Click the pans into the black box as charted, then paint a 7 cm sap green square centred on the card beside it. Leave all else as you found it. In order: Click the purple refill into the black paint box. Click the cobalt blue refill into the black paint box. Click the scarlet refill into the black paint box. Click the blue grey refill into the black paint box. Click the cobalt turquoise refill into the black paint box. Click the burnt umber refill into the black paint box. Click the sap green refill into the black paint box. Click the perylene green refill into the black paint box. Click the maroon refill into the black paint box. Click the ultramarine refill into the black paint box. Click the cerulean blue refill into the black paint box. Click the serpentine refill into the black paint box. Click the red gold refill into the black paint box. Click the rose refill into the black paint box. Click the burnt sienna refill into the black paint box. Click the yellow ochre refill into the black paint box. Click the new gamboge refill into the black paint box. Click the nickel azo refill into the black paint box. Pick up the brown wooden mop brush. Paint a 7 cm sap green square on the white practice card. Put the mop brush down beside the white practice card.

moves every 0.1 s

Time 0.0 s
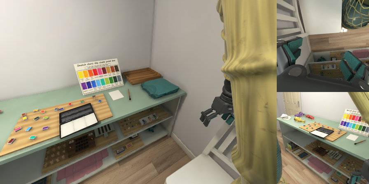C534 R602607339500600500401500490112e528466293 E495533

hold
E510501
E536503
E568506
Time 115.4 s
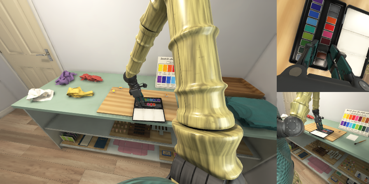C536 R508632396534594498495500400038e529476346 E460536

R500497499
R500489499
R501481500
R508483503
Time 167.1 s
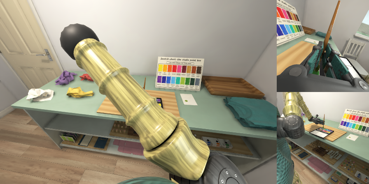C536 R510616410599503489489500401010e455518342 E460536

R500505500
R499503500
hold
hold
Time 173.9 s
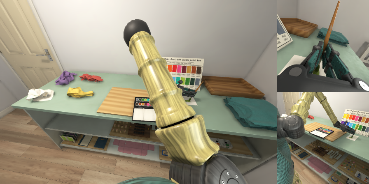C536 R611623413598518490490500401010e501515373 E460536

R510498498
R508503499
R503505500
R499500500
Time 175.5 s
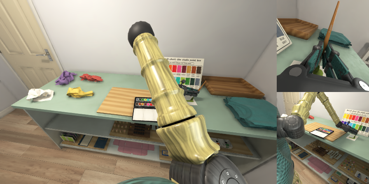C536 R617623416598517489489500401010e505517375 E460536

R499496500
R500495505
R501497510
R501502508
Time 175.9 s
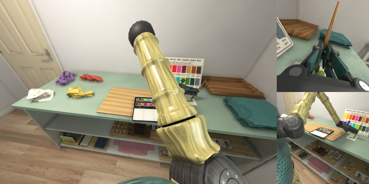C536 R618622418598517490489500401010e506517376 E460536

R500506502
R499504500
hold
hold
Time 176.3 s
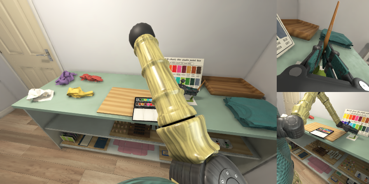C536 R618623419598517490489500401010e506518377 E460536

hold
R500498499
R500496500
R501495506
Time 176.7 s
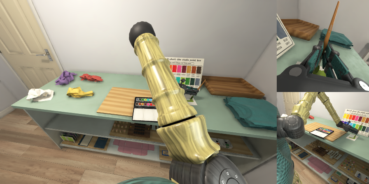C536 R618623419598517490490500401010e506517376 E460536

R501498510
R501503507
R501506502
R500501500
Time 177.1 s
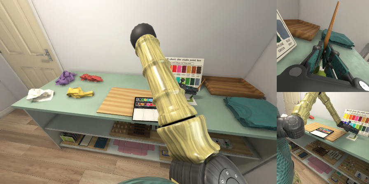C536 R619624422598517489489500401010e508519377 E460536

R499496500
R500495505
R501498510
R501503508
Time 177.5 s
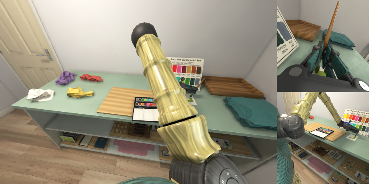C536 R619623425598517489489500401010e509518377 E460536

R500506502
R499500500
R498496499
R494495500
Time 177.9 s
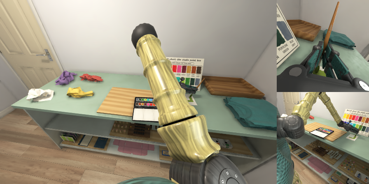C536 R618623425598517490490500401010e509519377 E460536

R490498500
R491502500
R497505500
R501501500
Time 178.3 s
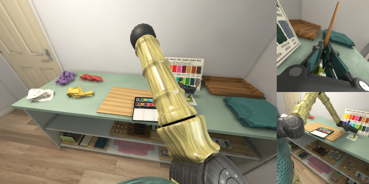C536 R616624425598517490489500401010e507519377 E460536

R499496499
R493495499
R489497500
R492503501
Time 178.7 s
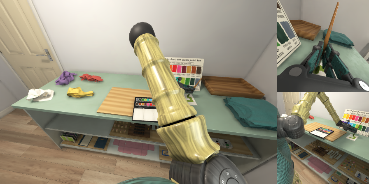C536 R613623426598517490490500401009e506518376 E460536

R498506500
R500501500
R499495500
R494495500
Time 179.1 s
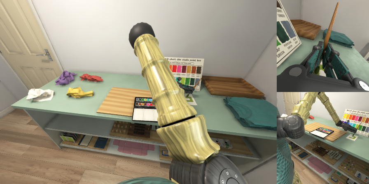C536 R612623426598517490489500401009e506518376 E460536

R489498500
R491503500
R497505500
R501501500
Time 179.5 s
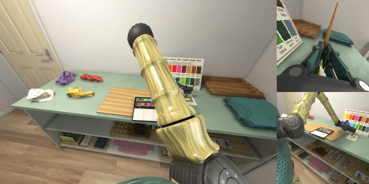C536 R610624426598517490490500401010e505519376 E460536

R499495499
R494495499
R490498500
R492503501
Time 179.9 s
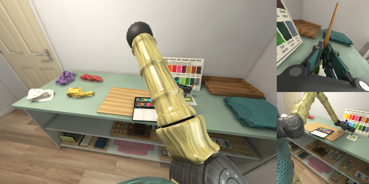C536 R607623426598517490490500401009e504517375 E460536

R497505500
R500501499
R500495498
R499495494
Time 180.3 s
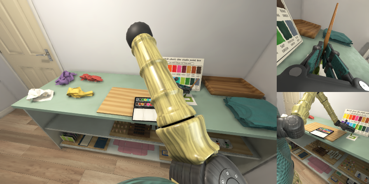C536 R607623426598517490490500401009e503518375 E460536

R499498489
R499502491
R500505497
R500504500
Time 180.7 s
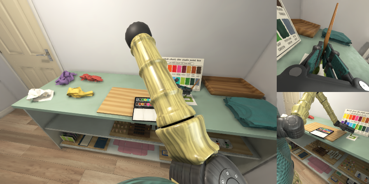C536 R607624423598517490490500401010e502517375 E460536

hold
hold
R499497500
R499495499
R501496493
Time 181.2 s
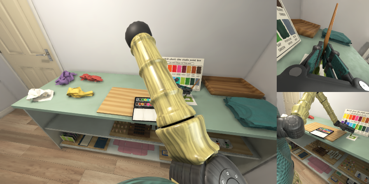C536 R607623423598517490490500401009e502517374 E460536

R503499488
R502503491
R501505497
R500501500
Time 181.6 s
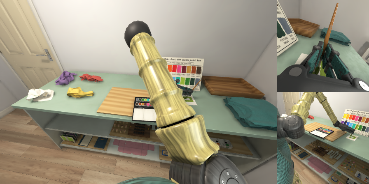C536 R608624420598517490490500401010e502517374 E460536

R500496499
R499495494
R499498489
R500503491
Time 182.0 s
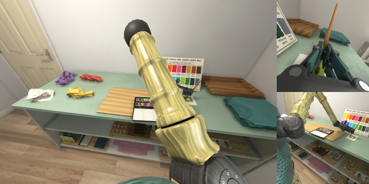C536 R607623417598517490490500401009e501515373 E460536

R500506497
R500501500
R501496500
R509496502
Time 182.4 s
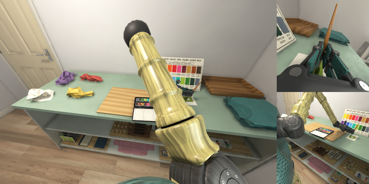C536 R608624416598517490490500401009e501516373 E460536

R515498503
R512503502
R504506500
R499500499
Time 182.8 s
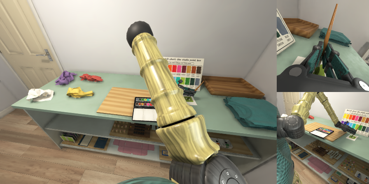C536 R612624418598517490489500401010e504517375 E460536

R500496499
R507496499
R513499498
R510503498
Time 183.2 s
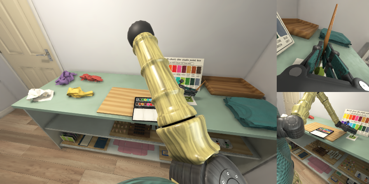C536 R615623417598517489489500401009e505517375 E460536

R504505499
R499500500
R498496501
R500496507
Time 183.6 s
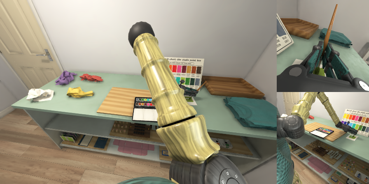C536 R616624417598517490490500401009e506517375 E460536

R502498512
R501503509
R500506503
R500500499
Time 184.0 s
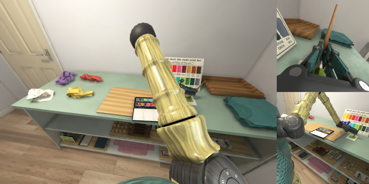C536 R617625421598517489489500401010e507519377 E460536

R498496499
R493496500
R488498501
R491502500
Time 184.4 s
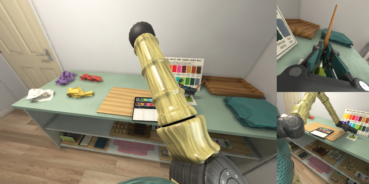C536 R614624421598517490490500401009e506517376 E460536

R496505500
R500505500
hold
hold
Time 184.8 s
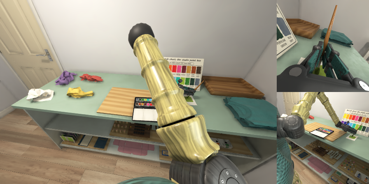C536 R614625421598517490489500401009e506519377 E460536

hold
R498495500
R499488499
R502486496501497504500
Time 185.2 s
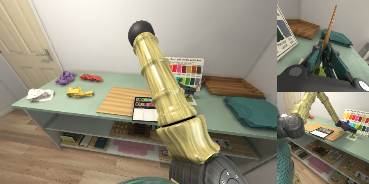C536 R613623421598517490490500401009e505516375 E460536

R506488492501493508500
R512489487500488513500
R515490484500484517500
R515490483499483520500
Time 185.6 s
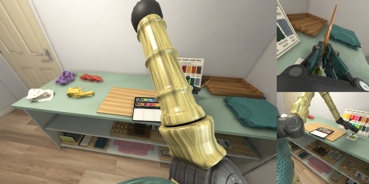C536 R619618415592538509510500400009e510501366 E460536

R514491483497483520500
R513493484496483520500
R512495486495482520500
R511496486494482519500
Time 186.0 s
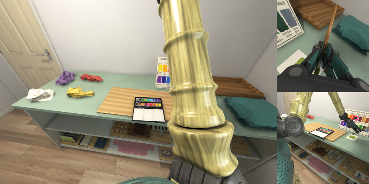C536 R624616409571565527536500407009e528481351 E460536

R510497486492483518500
R508498487491483518500
R506499490490483517500
R505500489489483516500e490505507
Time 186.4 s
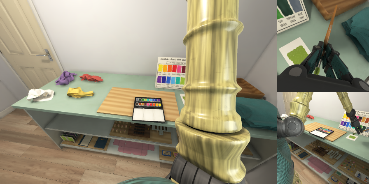C536 R627615404543585531559500419009e543472341 E460536

R503501489488483515500e491509512
R502502490490487512500e498508511
R502503492493491508500e501506509
R501501497496496503500e501504505
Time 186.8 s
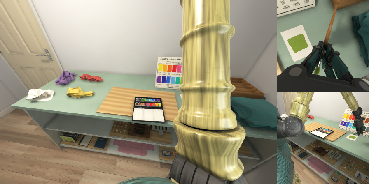C536 R628616400524594525572501431009e542474344 E460536

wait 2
R499499500500500500500
hold
R500500500
hold
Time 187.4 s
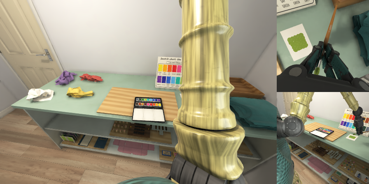C536 R628616400524594524572500431009e542475345 E460536

hold
hold
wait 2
R502501499498497502500
R505504498496494504500
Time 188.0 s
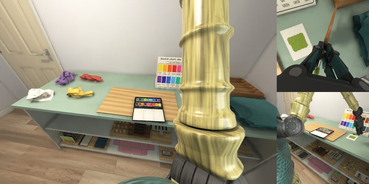C536 R628616400522595524573500432009e542475345 E460536

R507510498492490507500
R509515496489488509500
R509518495487487509500
R508517495487487508500
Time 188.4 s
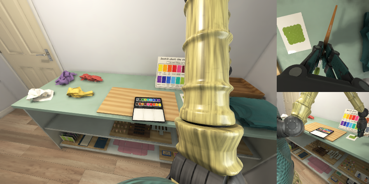C536 R632622398508599511584500446009e550481353 E460536

R506514496489489506500
R504511497493493504500
R502513497497496502500
R500516498
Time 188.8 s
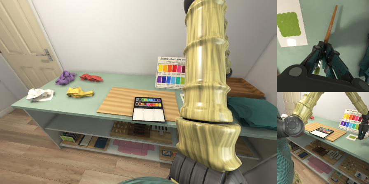C536 R634629397500600500590500456009e555488359 E460536

R499519500
R499520501
R500516500
R500512499
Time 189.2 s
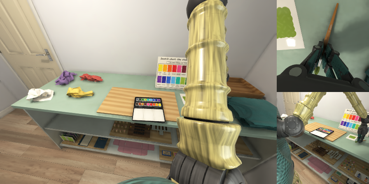C536 R634637397500600500590500456010e559491362 E460536

hold
R499502499
hold
R500499499499500500500
